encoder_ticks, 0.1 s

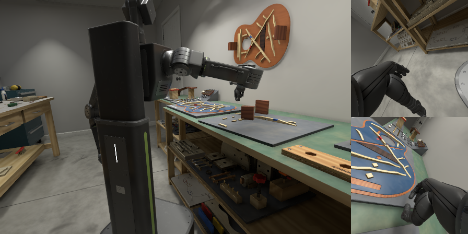R joints 55 63 -51 83 79 -58 -7, 588 -385 862, 0 1 -100, 94 34 0, 7, tips 15 25 90, 15 53 92, 6 36 62, -8 34 55, -18 33 50. L joints 8 43 -112 78 135 69 -31, 128 288 436, 6 5 -100, -98 -21 -7, 81, tips 13 10 103, 18 -89 104, 3 -90 105, -11 -90 102, -24 -88 86. Torso joints 641. Base. Camera -663 -513 1035, 88 42 -22, 42 -91 -5
2671,2764,1468,2990,2942,1389,1967,7,15,25,90,15,53,92,6,36,62,-8,34,55,-18,33,50,2134,2539,774,2934,3581,2828,1696,81,13,10,103,18,-89,104,3,-90,105,-11,-90,102,-24,-88,86,641,0,0,2048

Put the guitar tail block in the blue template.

2656,2840,1475,3039,2833,1389,2212,7,15,26,90,14,54,92,6,36,62,-9,34,56,-18,33,50,2134,2539,774,2934,3581,2828,1695,81,13,10,103,18,-89,104,3,-90,105,-11,-90,102,-24,-88,86,641,0,0,2048
